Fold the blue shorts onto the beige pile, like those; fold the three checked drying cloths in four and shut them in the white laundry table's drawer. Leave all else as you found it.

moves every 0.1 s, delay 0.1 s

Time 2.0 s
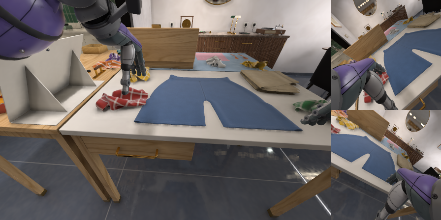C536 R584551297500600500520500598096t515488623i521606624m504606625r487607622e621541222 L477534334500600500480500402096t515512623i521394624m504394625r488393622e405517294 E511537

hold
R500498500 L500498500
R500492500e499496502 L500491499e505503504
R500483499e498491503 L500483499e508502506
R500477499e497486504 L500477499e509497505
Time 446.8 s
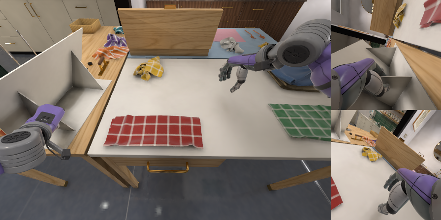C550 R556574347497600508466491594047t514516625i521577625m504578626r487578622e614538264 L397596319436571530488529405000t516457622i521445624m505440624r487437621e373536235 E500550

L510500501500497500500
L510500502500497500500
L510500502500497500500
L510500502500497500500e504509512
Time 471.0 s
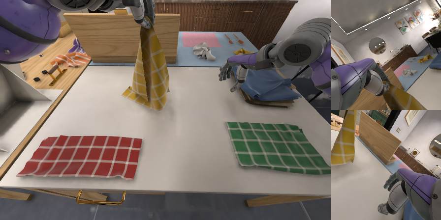C550 R556573347495600508466491594047t514516625i521577625m504578626r487578622e614538264 L487528354519585549469553421000t514456622i521445625m504444624r487448622e403529288 E500550

R503498496497501508500 L496493495500507500500
R503498495496501510500 L495491494500509500500
R503497494495501512500 L495490493500510500500
R502497494495501512500 L495490493500510500500
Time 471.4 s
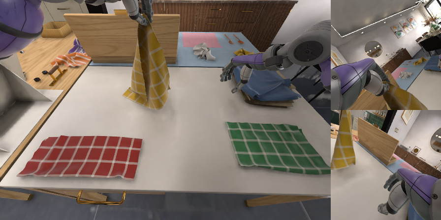C550 R557573345483599503468492594047t514516625i521577625m504578626r487578622e616538261 L485525351524585547461553425000t514456622i521445625m504444624r487448622e400527286 E500550

R503498494495501512500 L495490493500511499500
R502498494495501513500 L495490493500511499500
R503498495495501513500 L495490493500511500500
R502499495495501513500 L496490493500511500500
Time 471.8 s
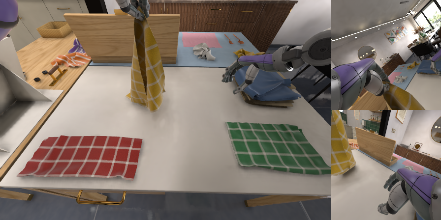C550 R557571342466594496471493595047t514516625i521577625m504578626r487578622e618538257 L483521348531585543450553431000t514456622i521445625m504444624r487448622e396527282 E500550

R502500494496501513500 L496491494500511500500
R502500494496501512500 L496492494500510500500
R502500494496501512500 L497492493500511500500m500503499
R502501495495502513500 L496492493499511500500
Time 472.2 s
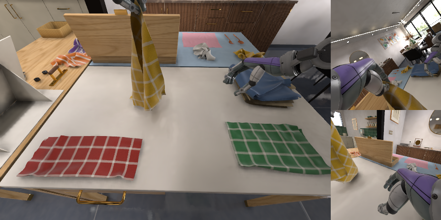C549 R557571340448585491474494596047t514516625i521577625m504578626r487578622e619539253 L482517345538585537439553441000t514456622i521445625m504444624r487448622e393526279 E500550

R501502495495502513500 L496492494499511500500
R500502495496502513500 L497493494500511500500t503486495
R499501495496502513500 L498493493500511500500
R497501494496502513500 L498493493500511500500m500503499
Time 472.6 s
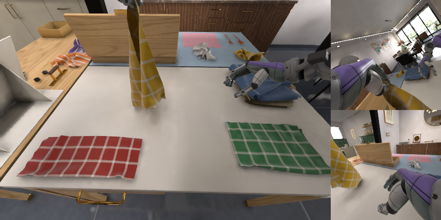C550 R557571338434575488477495597047t514516625i521577625m504578626r487578622e620539251 L481514342543585531431553450000t514456622i521444625m504444624r487448622e393526279 E500550

R496502494496501513500t501498500i500502500m500502500r500502500 L497493494500510500500t503486494i499511496m500504499r500501500
R495503494496501513500 L497494494500510500500
R494502495496502513500 L498493494500511500500i499512496m500504498
R493502495496503512500 L498494494499511500500m500504498e504499504
